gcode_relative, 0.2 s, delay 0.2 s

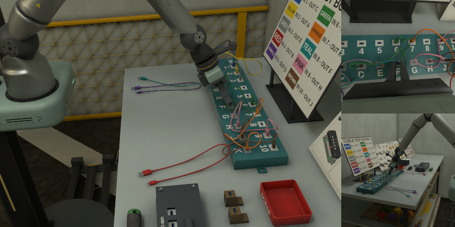R 648 -89 61, 44 -12 -89, 1 -99 14, 10. Camera 432 -1041 656, 3 83 -55, 100 -7 -5

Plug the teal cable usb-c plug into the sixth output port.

G91 G1 X0.6 Y0.9 Z-0.5 A-0.1 B-0.5 C0.0 S0.0
